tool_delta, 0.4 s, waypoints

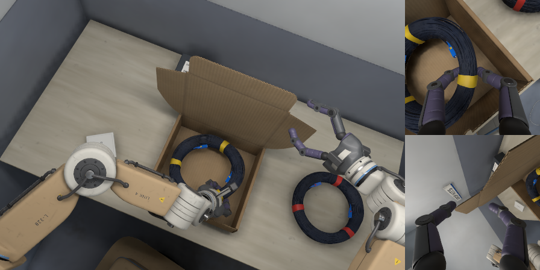R 285 674 294, -53 30 79, -28 82 -50, 63, tips 0 -40 146, 0 40 146. L 146 983 174, 43 87 25, 51 0 -86, 24, tips 0 14 144, 0 -27 148. Base. Camera 1864, 8 93 35, 100 -9 0

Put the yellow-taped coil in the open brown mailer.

R500500500500500500501t500500500i500500500 L476499540502500501485t500476488i500552463 B500500500
